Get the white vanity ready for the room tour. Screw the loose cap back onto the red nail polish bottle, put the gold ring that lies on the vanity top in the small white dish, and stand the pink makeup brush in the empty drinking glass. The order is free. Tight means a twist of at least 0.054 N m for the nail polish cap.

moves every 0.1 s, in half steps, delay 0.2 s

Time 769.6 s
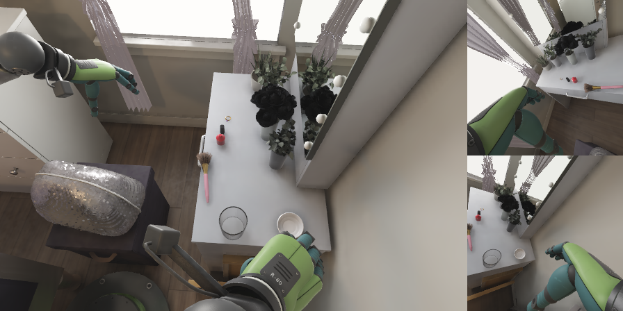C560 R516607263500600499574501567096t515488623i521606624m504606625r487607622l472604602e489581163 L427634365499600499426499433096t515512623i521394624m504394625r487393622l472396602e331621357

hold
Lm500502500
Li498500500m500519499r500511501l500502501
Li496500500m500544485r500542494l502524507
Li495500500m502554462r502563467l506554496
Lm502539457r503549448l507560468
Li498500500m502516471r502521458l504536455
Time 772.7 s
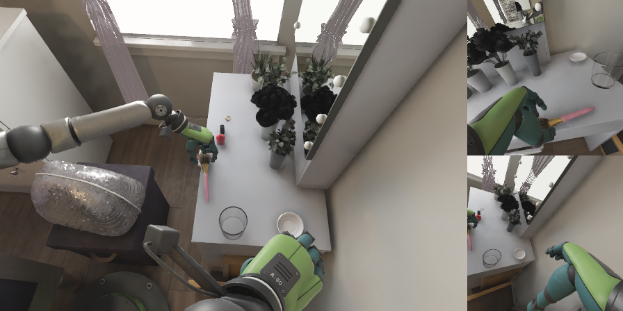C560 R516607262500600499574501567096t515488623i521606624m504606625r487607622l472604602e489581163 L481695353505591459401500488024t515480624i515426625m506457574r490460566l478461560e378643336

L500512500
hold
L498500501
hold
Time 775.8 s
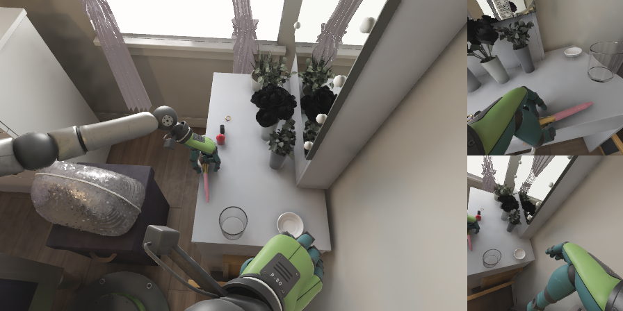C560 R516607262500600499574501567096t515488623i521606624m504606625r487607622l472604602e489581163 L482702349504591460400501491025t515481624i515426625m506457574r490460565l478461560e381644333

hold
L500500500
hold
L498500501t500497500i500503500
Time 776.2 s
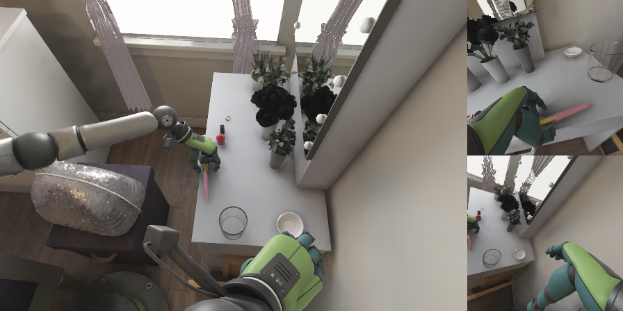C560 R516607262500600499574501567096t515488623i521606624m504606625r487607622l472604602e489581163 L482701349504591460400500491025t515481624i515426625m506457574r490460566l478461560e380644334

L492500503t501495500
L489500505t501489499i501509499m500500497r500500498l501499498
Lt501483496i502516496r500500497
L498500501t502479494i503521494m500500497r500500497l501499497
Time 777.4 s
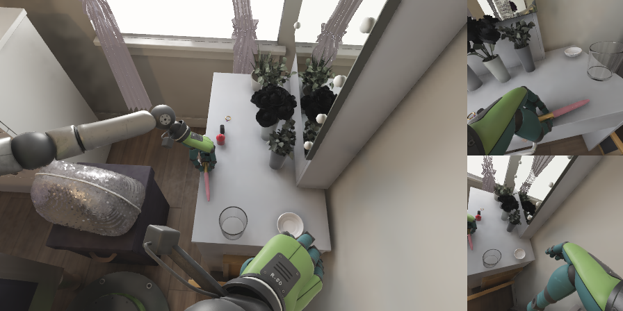C560 R516607262500600499574501567096t515488623i521606624m504606625r487607622l472604602e489581163 L481701350504591459400500491003t515465623i516439624m506456565r490459558l478459553e379645334

L500490500501500502500
L500466497503500500500
L504438492508502501500m500499499r499498499
L510414480521502502500
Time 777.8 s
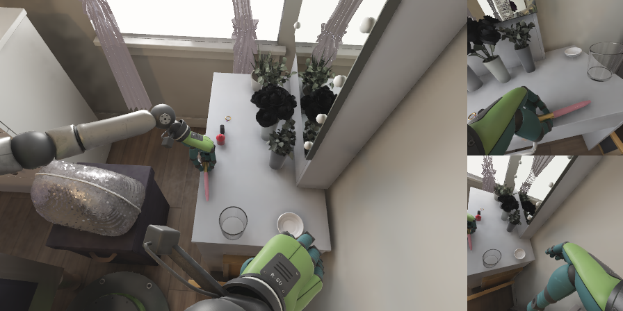C560 R516607262500600499574501567096t515488623i521606624m504606625r487607622l472604602e489581163 L481698350504592460400500490003t515465623i517439624m506455563r490458556l478458551e378644335

L518400470532500504500
L521390460541500505500
L524394455545500507500
L529396444549498506500
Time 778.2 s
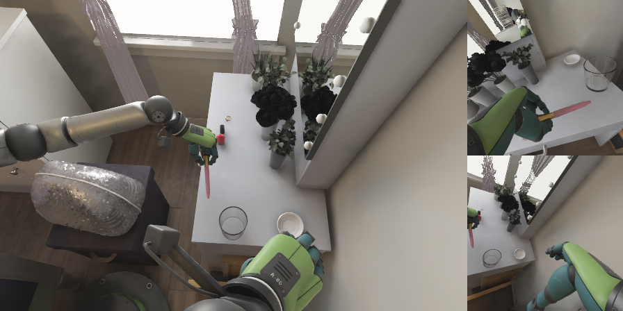C560 R516607262500600499574501567096t515488623i521606624m504606625r487607622l472604602e489581163 L483681346502597477400500491004t515465623i517439624m506455562r490457556l478458551e375642339

L535406435549498506500
L544422424549500506500
L547442419545500507500
L548458413542500507500
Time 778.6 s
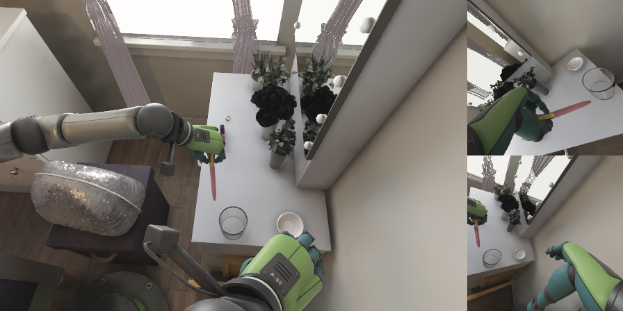C560 R516607262500600499574501567096t515488623i521606624m504606625r487607622l472604602e489581163 L489660335498599514401500489004t515465623i517439624m506455562r490457556l478458551e383636340

L546472417538500505500
L544482424535500504500
L538490436531500505500
L526506454527500503500
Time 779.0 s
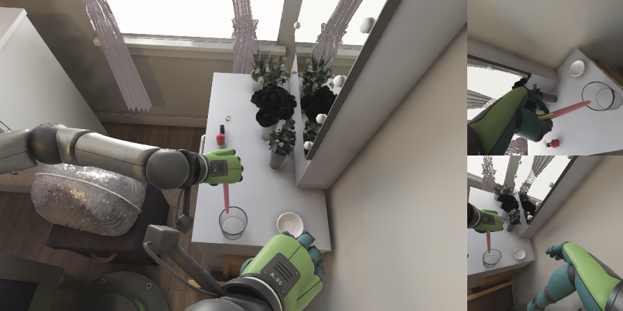C560 R516607263500600499574501567096t515488623i521606624m504606625r487607622l472604602e489581163 L500651317494588546401499489004t515465623i517439624m506455562r490457556l478458551e404629327

L514516472521500502500
L508512487
L502504496t504482494
hold
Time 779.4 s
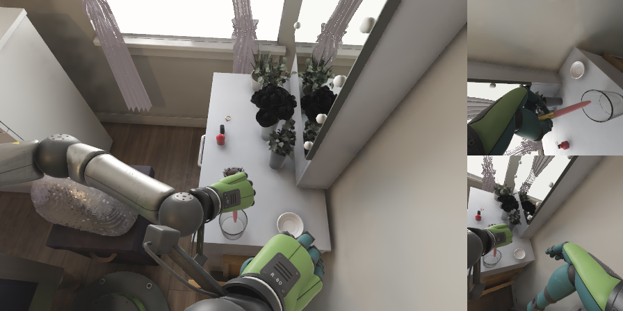C560 R516607262500600499574501567096t515488623i521606624m504606625r487607622l472604602e489581163 L504652310493580559401499489004t515465623i517439624m506455562r490457556l478458551e410628321

hold
hold
L493530497503500500500
L488562494504500502500e486522498
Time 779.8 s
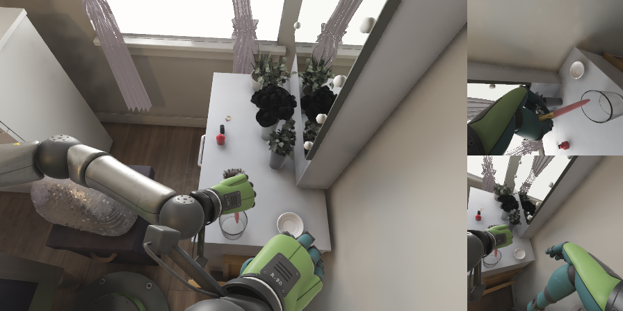C560 R516607262500600499574501567096t515488623i521606624m504606625r487607622l472604602e489581163 L504652310493580559401499489004t516465623i517439624m506455562r490457556l478458551e410628321

L490578490504500502500e487526492
L496574488
L499562488
L500552490
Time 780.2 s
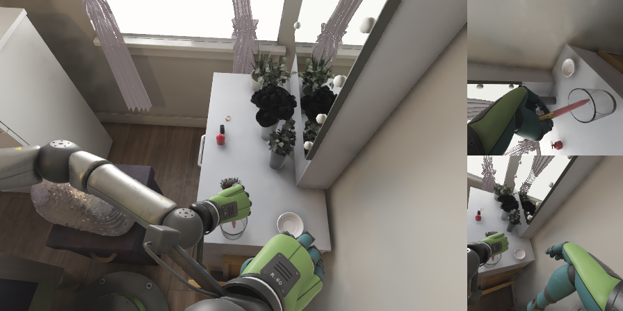C560 R516607262500600499574501567096t515488623i521606624m504606625r487607622l472604602e489581163 L502664309492579561401499489004t516465623i517439624m506455562r490457556l478458551e408632320

L501526494
L499508498
hold
L500500500
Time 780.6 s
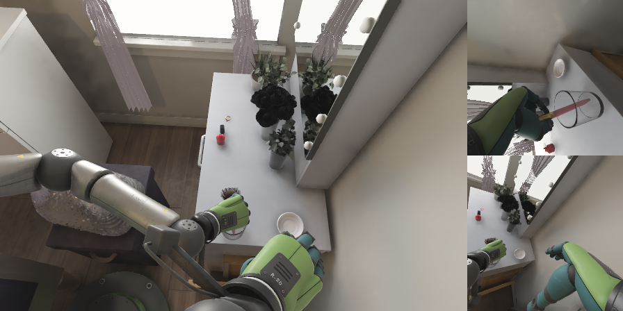C560 R516607262500600499574501567096t515488623i521606624m504606625r487607622l472604602e489581163 L502673307492579561401499489004t516465623i517439624m506455562r490457556l478458551e407636317

hold
L500504500
L500508500
L500510500
L500512500
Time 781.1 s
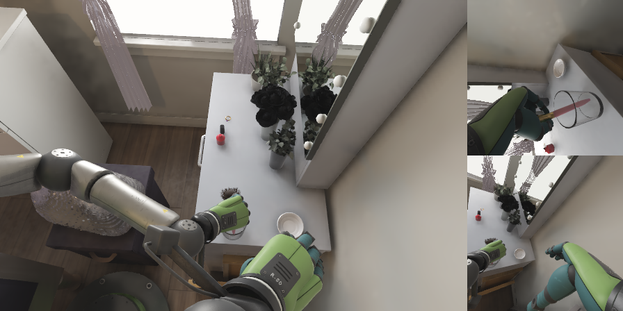C560 R516607262500600499574501567096t515488623i521606624m504606625r487607622l472604602e489581163 L502674307492579561401499489004t516465623i517439624m506455562r490457556l478458551e406636317

L500512500
L500512500
L500512500
L500510500t503487495i501514495
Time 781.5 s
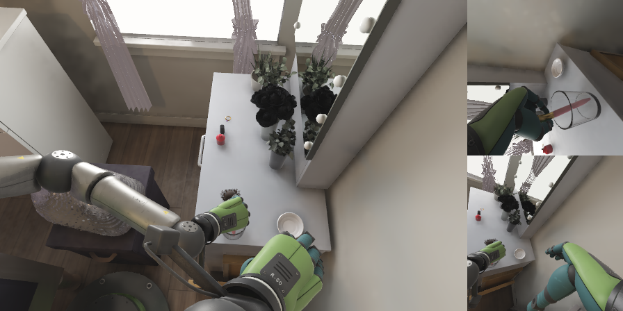C560 R516607262500600499574501567096t515488623i521606624m504606625r487607622l472604602e489581163 L502676307492579561401499489004t516465623i517439624m506455562r490457556l478458551e406637316

L499498498t501495499i500505499
Lt501501500i501500500
L500498500i501499500
Lt500501500i500498500
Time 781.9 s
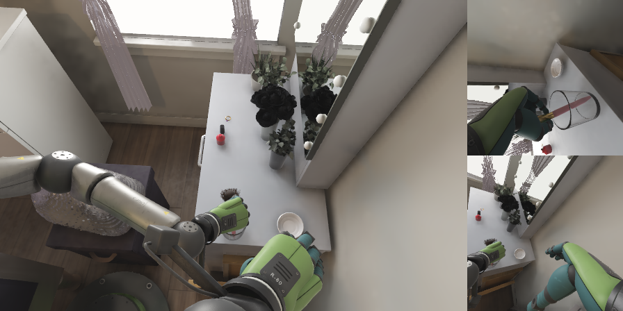C560 R516607262500600499574501567096t515488623i521606624m504606625r487607622l472604602e489581163 L502676307492579561401499489005t516466624i517438625m506455562r490457556l478458551e406637316

Lt500502500i500498500
Lt500503500i500497500
Lt500504500m500500501r500501501l500500501
Lt500505500i499498500m500501505r500502504l501502503
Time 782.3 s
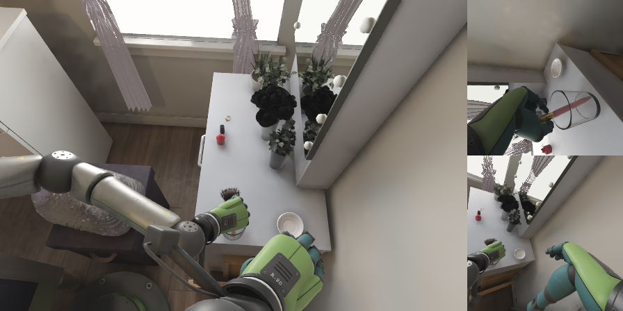C560 R516607262500600499574501567096t515488623i521606624m504606625r487607622l472604602e489581163 L502677307492579561401499489009t516468624i517436625m506455562r490457556l478458551e406637316

Lt499504500i498499500m500502507l501503504
L501480492i498499500m500502508r500501506l500501504
L503452480m500500506l500500503
L503454480m500500504r500500504l500500503
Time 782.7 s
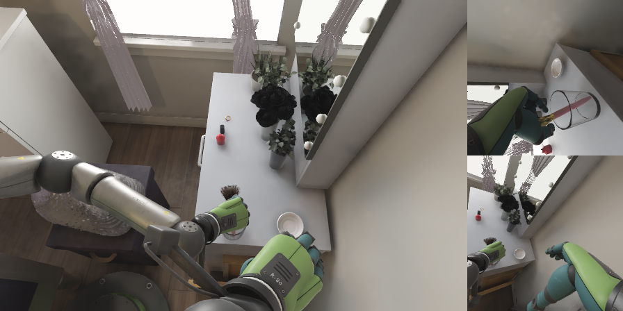C560 R516607262500600499574501567096t515488623i521606624m504606625r487607622l472604602e489581163 L502676307492579561401499489014t516474624i516433625m506456568r490459560l478460555e406637316

L503478490t500501501i500499501
Lr500500502
Lr500500502l501500501
Lm500499501
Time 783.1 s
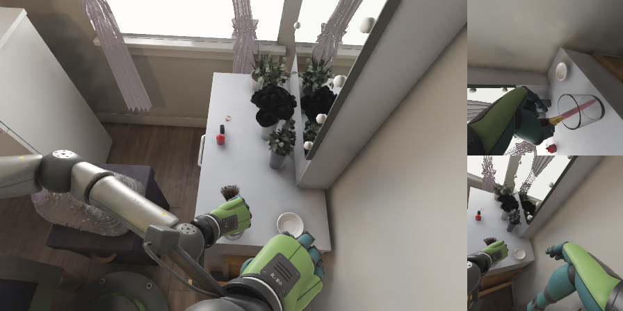C560 R516607262500600499574501567096t515488623i521606624m504606625r487607622l472604602e489581163 L503669304492579561401499489016t515475624i515431626m506457573r490459564l478460558e408635315

Lt500502500i500497500m500500502
Lt499511502i500487502m499501514
Lt499524501i503475501m498486536
Lt500530499i507470498m497450546
Lt501525496i506479496m499439533r500501500l500501501
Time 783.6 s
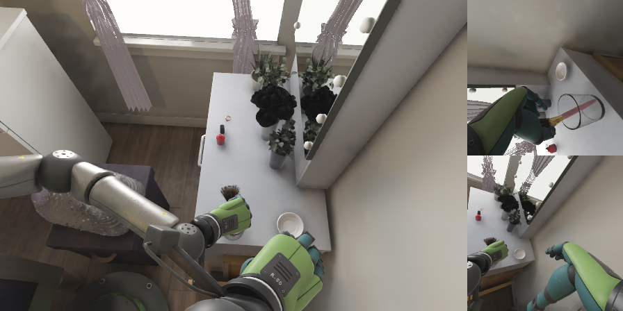C560 R516607262500600499574501567096t515488623i521606624m504606625r487607622l472604602e489581163 L503669304492579561401499489027t515482626i515422628m506458584r490459566l479460559e408635315

Li505489497m502461513
Lm503480501
Lt501502500
hold
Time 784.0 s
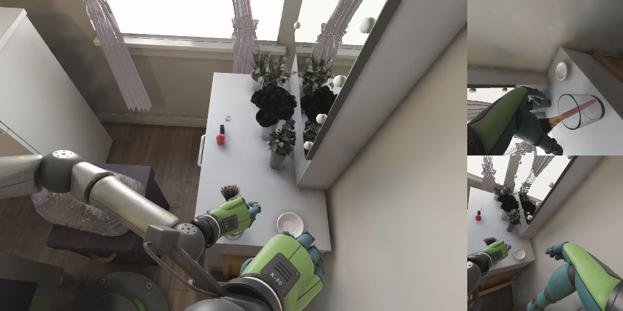C560 R516607262500600499574501567096t515488623i521606624m504606625r487607622l472604602e489581163 L503669304492579561401499489096t515511623i523395624m506399626r490460566l478461560e408635315

Lt499501500
Lt499500500
hold
Lt500499500i500502501m500501499
L497492517t500494501i500511501m500507499
L495482541497500500500t500489501i500516501m500511500
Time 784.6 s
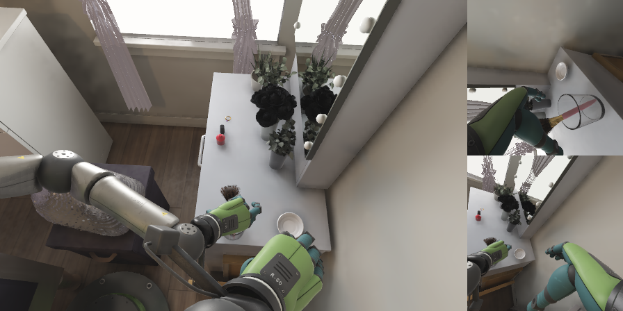C560 R516607262500600499574501567096t515488623i521606624m504606625r487607622l472604602e489581163 L503669304492579561401499489096t515512623i523395624m507394626r490460566l478461560e408635315

L492478565494502499500t500485501m500513500
L490482581493502497500t500487500i500510500m500513500
L489486594492502499500t500488500i500512500m500512500e465486557
L488494595493502500500t500487500i500512500m500512500e465486555
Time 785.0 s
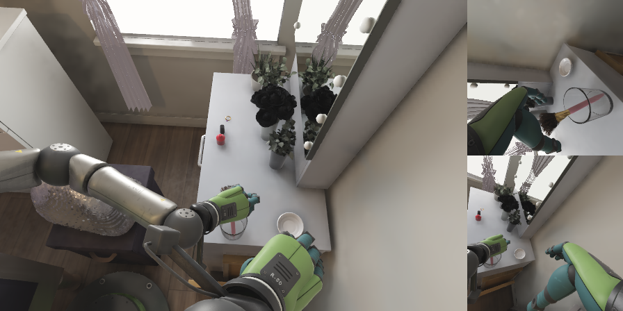C560 R516607262500600499574501567096t515488623i521606624m504606625r487607622l472604602e489581163 L502666314493580559401499490075t515498624i523411625m506407625r490460566l478461560e403634324

L488498595494502499500t500487500i500511500m500512500e464488549
L489498597493502497500t500490500i500505500m500510500
L488498600492502499500t500498500i500504500m500505500
L487500598492502499500t500498500m500503500
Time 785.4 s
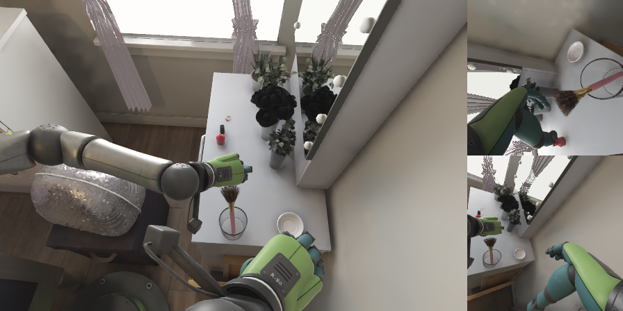C560 R516607262500600499574501567096t515488623i521606624m504606625r487607622l472604602e489581163 L500665332494583555400499491047t515485624i523424625m506421625r490460566l478461560e398632332

L486506594494502499500t500497500i500503500l501500499
L488512595494502499500t499500500i501500500m500501500l501500500
L489520594493502497500t500499500i500499500
L490530591493502497500i500499500
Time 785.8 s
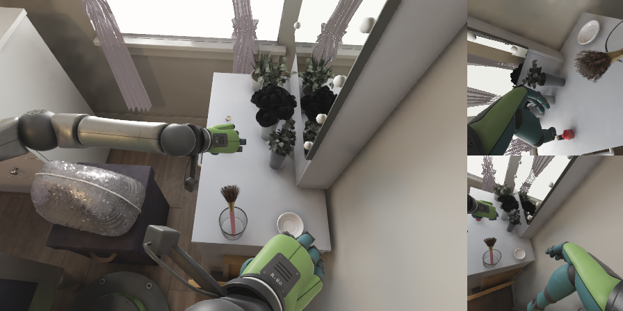C560 R516607262500600499574501567096t515488623i521606624m504606625r487607622l472604602e489581163 L497665353495586550400499492037t515480624i523428625m506427625r490460566l478461560e391629340

L488542585493502500500
L489548580492502499500
L490552574493502497500
L491550566494502499500
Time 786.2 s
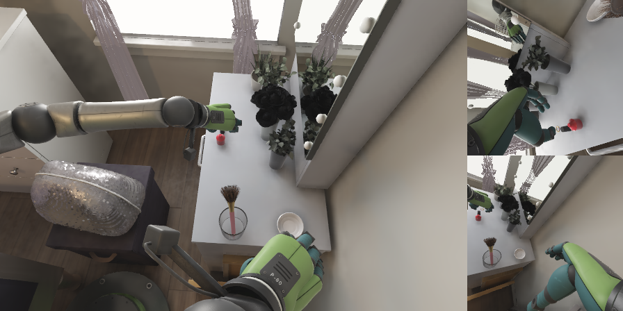C560 R516607262500600499574501567096t515488623i521606624m504606625r487607622l472604602e489581163 L495672372496589545400499494037t515479624i524427625m506427625r490460566l479461560e388628343

L493548552
L497548540497500500500
L498544524
L498540511
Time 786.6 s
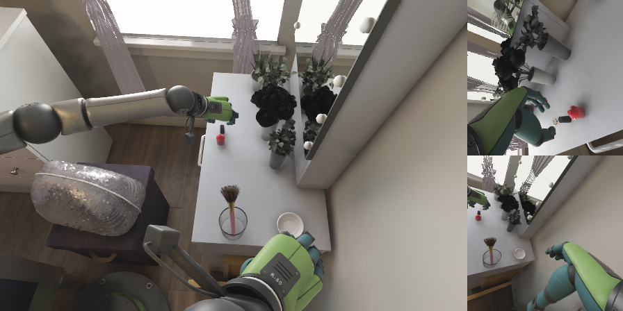C560 R516607262500600499574501567096t515488623i521606624m504606625r487607622l472604602e489581163 L493683387497591541400499495037t515479624i524427625m506427625r490460566l479461560e390627342

L498528504
hold
hold
L503518498
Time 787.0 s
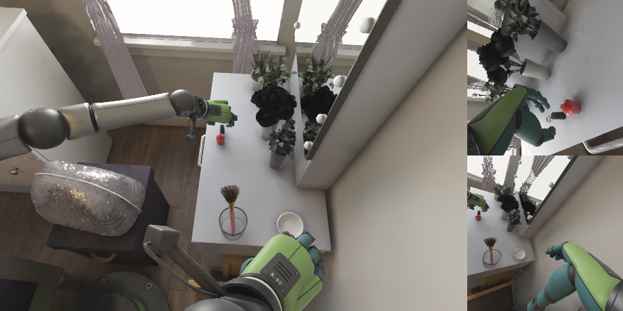C560 R516607262500600499574501567096t515488623i521606624m504606625r487607622l472604602e489581163 L493691390497591540400499495037t515479624i524427625m506427625r490460566l479461560e394627338

L505536496
L505538496
L502532499
L500518500
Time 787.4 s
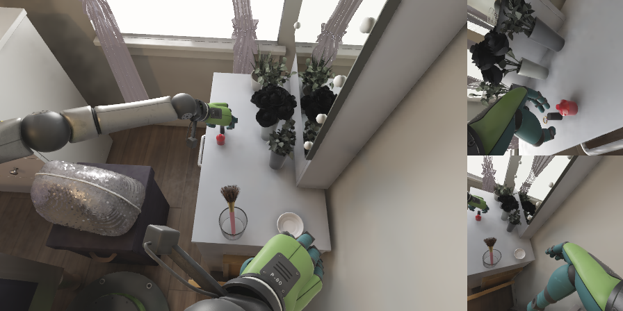C560 R516607262500600499574501567096t515488623i521606624m504606625r487607622l472604602e489581163 L494695390497591540400499495037t515479624i524427625m506427625r490460566l479461560e397627336

L500506500
hold
hold
L501498502t500498500i500501500
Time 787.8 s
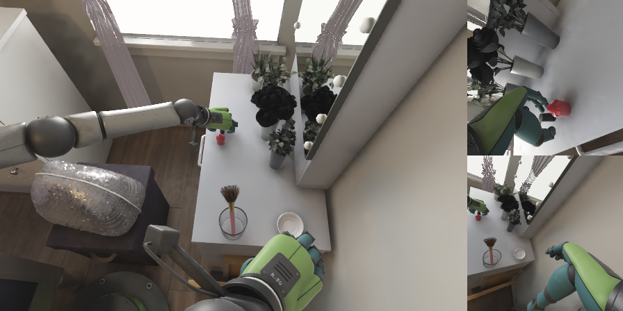C560 R516607262500600499574501567096t515488623i521606624m504606625r487607622l472604602e489581163 L494699390497591541400499495037t515479624i524427625m506427625r490460566l479461560e400627333

L501496502t500494499i500503499m500503499r500499499l500499499
L501494502t500495500i500505500m500505500r500499500l500499500
Lt500496500
Lt500497500i500504500m500504500r500500501
Lt500496500i500505500m500505500
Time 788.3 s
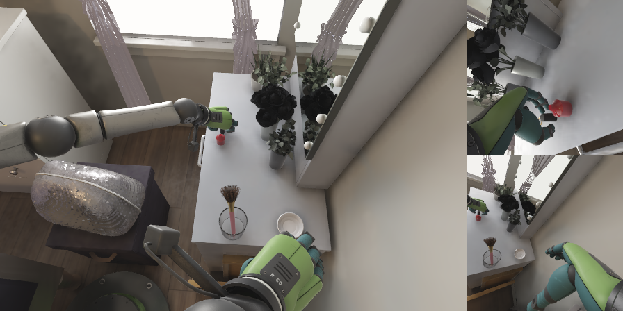C560 R516607262500600499574501567096t515488623i521606624m504606625r487607622l472604602e489581163 L494698390497591541400499495028t515474624i524431625m506431625r490459566l479461559e400627333

Li500505500
Lt500496500i500505500m500504500
Lt500496500i500505500m500505500
Li500505500
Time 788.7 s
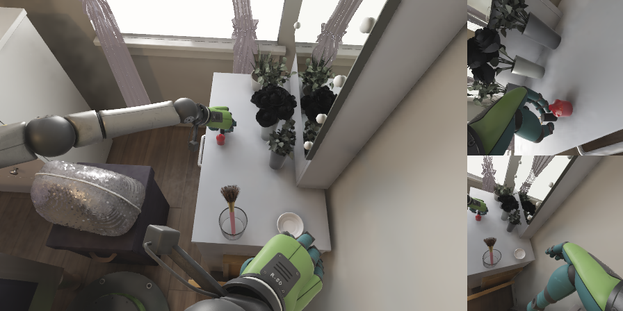C560 R516607262500600499574501567096t515488623i521606624m504606625r487607622l472604602e489581163 L494698390497591541400499495019t515470624i524437625m506436625r490459566l479460560e400627334

Lt500496500i500505500m500505500
Lt500499500i500501500m500501500
Lt500494498i499502499m500502499r500500499l500500499
Lt501489496i499504498m500504498r500500497l500500497
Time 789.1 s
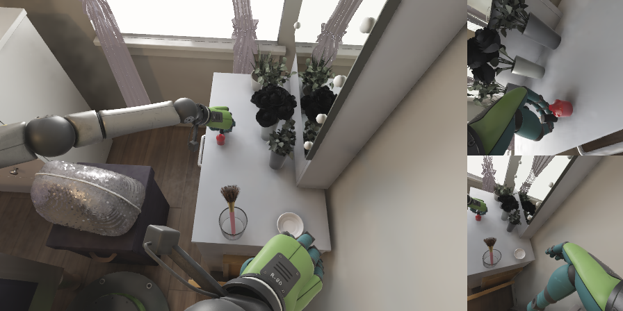C560 R516607262500600499574501567096t515488623i521606624m504606625r487607622l472604602e489581163 L494698390497591541400499495013t515468625i524441626m506441626r490459566l479460560e400627334

Lt501487495i499506497m499505497l501500497
Lt501488496r500500497
Li499507498m500506498r500500497l501499498
Lm500506498l500500498
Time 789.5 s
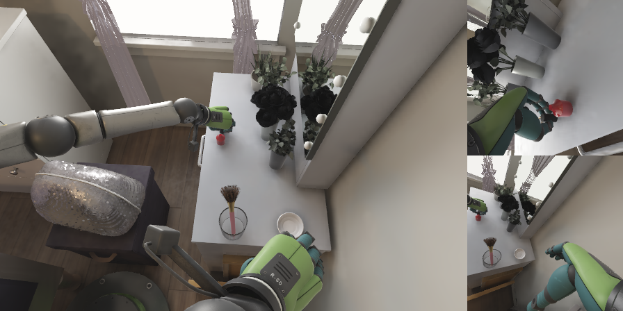C560 R516607262500600499574501567096t515488623i521606624m504606625r487607622l472604602e489581163 L494698390497591541400499495010t516466623i524441625m506441625r490460563l479460557e400627334

Lt500489497r500500497l500500498
Ll500500498
L500496500r500499497l500499498
L502472499499496498500
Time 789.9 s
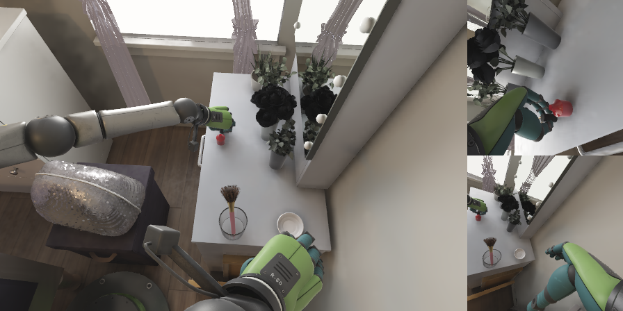C560 R516607262500600499574501567096t515488623i521606624m504606625r487607622l472604602e489581163 L494698390497591541400499495010t515466624i524442625m506441625r490460560l479460554e400627334

L501446494497488500500r500499498l500499498
L501444484496470501500e476494525
L502454476494454499500r500499498
L502464472494446499500
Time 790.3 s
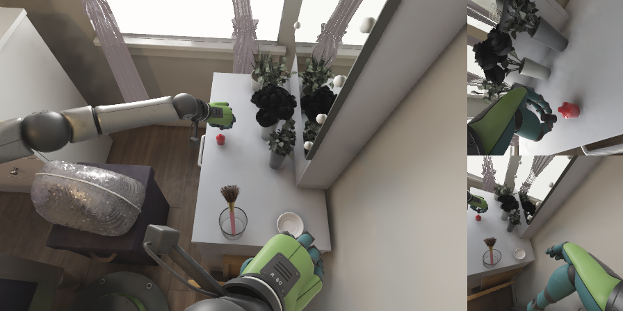C560 R515607263500600499574501567096t515488623i521606624m504606625r487607622l472604602e489581163 L494690388493592538401499484010t515466624i524442625m506441625r490459557l478459552e395627338

L502468472494444499500
L502474472496448498500
L502480472496454498500
L501500477496466498500
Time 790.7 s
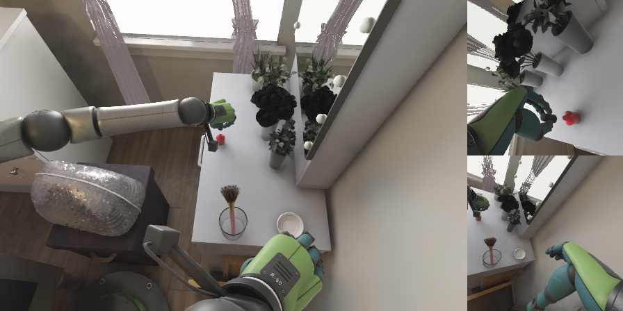C560 R516607262500600499574501567096t515488623i521606624m504606625r487607622l472604602e489581163 L493683382481593530415500447010t515466624i524442625m506441625r490458556l478459551e399626335

L499516486497478500500
L497516492498488501500
L499506496
hold
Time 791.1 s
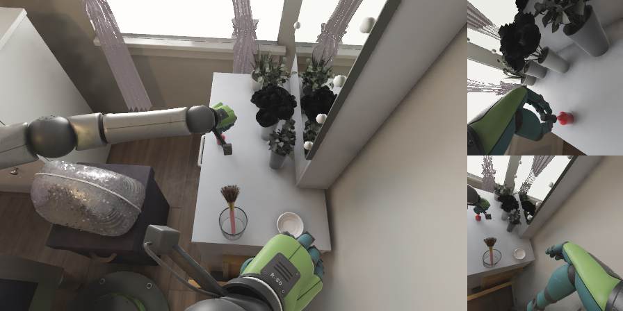C560 R516607262500600499574501567096t515488623i521606624m504606625r487607622l472604602e489581163 L493684379477594525426499433010t515466624i524442625m506441625r490458556l478459551e402626332

hold
L500500503495494496500t502483494i498509497m500509496r499499500
L500500503491484491500t503479492i497511496m500511495
L500500503489480491500t503478492i497512496
L498502504487478489500
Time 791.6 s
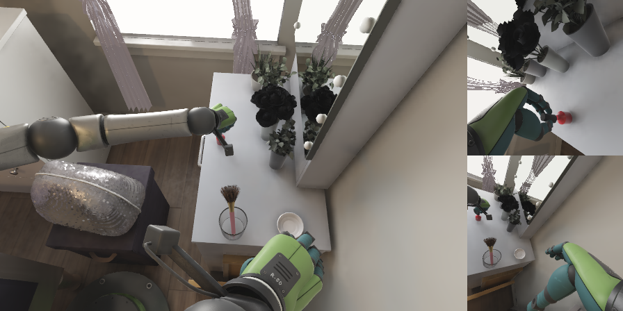C560 R516607262500600499574501567096t515488623i521606624m504606625r487607622l472604602e489581163 L493684378478595521429499430009t515465624i524442625m506441625r490457556l478459551e403626331

L498500504487478489500i498512495
L498500504489480491500
L501500502490484493500
L500500500493486493500
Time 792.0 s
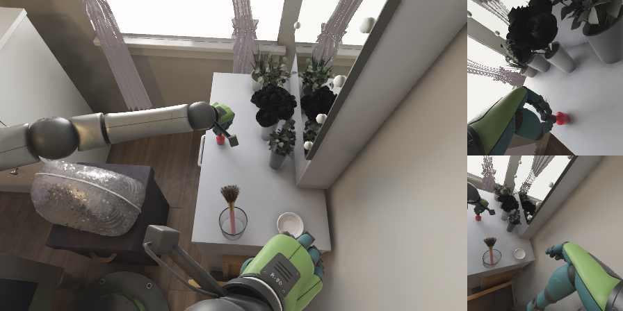C560 R516607262500600499574501567096t515488623i521606624m504606625r487607622l472604602e489581163 L493684379482598509441497419008t515465624i524443625m507441625r489457556l478459551e405625331

L498500501495492496500
hold
hold
hold
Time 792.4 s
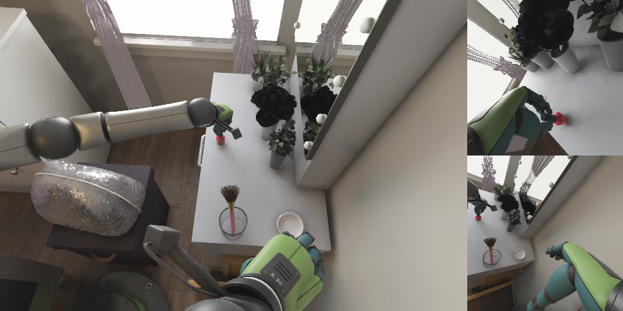C560 R516607262500600499574501567096t515488623i521606624m504606625r487607622l472604602e489581163 L493684379486599503448495415008t515465624i525443625m507441625r489457556l478459551e405624330

L500500500502500499500m499512494
L501504502510498497500
L501508502519498496500
L500512500516500495500
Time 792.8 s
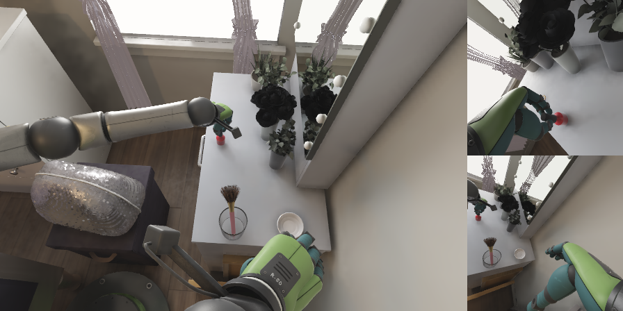C560 R516607262500600499574501567096t515488623i521606624m504606625r487607622l472604602e489581163 L493684379486599503447495415008t515465624i525443625m506441625r489457556l478459551e405624331

L499512498
L500512500
L500512500
L500512500
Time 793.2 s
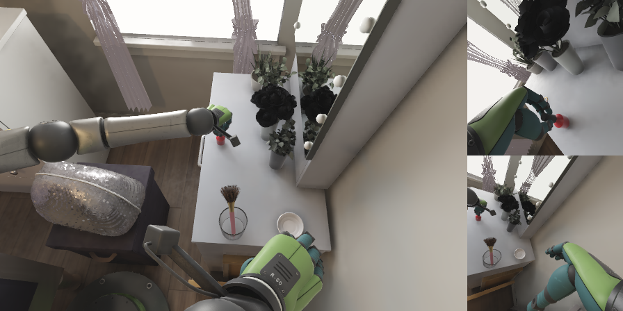C560 R516607262500600499574501567096t515488623i521606624m504606625r487607622l472604602e489581163 L493686379489599513448505415008t515465624i525443625m506442625r489457556l478459551e403628330

L499512498
L499500498
hold
L498500501
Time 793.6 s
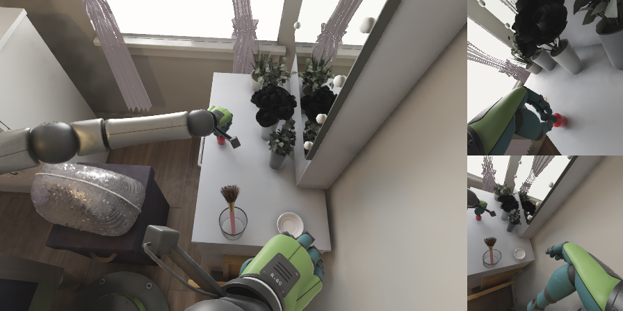C560 R515607262500600499574501567096t515488623i521606624m504606625r487607622l472604602e489581163 L493688379489599513448506415008t515465624i524443625m506442625r489457556l478459551e403628330

hold
hold
hold
L500502500t504478491
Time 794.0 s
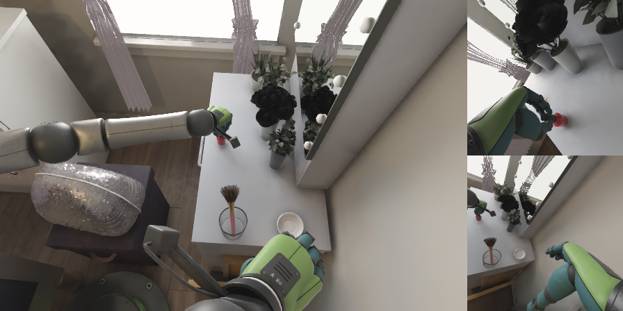C560 R516607262500600499574501567096t515488623i521606624m504606625r487607622l472604602e489581163 L493688379489599513448505415008t515465624i524443625m506442625r489457556l478459551e403628330

L499506498
L499508498
L497510500
L496510498500506500500
L496510498500522500500
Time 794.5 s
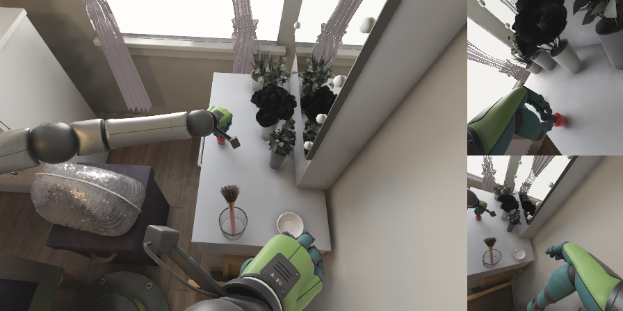C560 R516607262500600499574501567096t515488623i521606624m504606625r487607622l472604602e489581163 L493688379489599513448505415008t516465624i525443625m506442625r489457556l478459551e403628330

L496510501498534501500
L496510501498538501500
L497512500500540500500
L497510500500540500500
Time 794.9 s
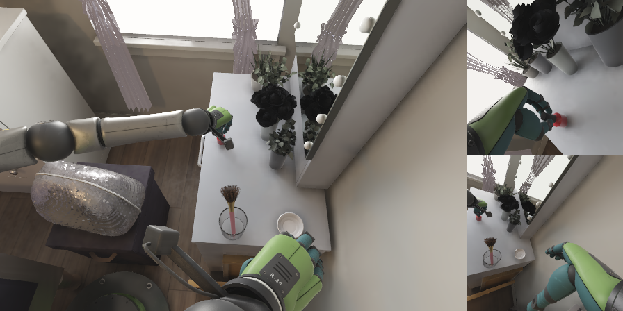C560 R515607262500600499574501567096t515488623i521606624m504606625r487607622l472604602e489581163 L493688379491599514436505423008t516465624i525442625m506442625r489457556l478459551e399630333

L496510501500540500500
L494510499500538500500
L496510498500538500500
L496512501501540502500t502479492i496513495
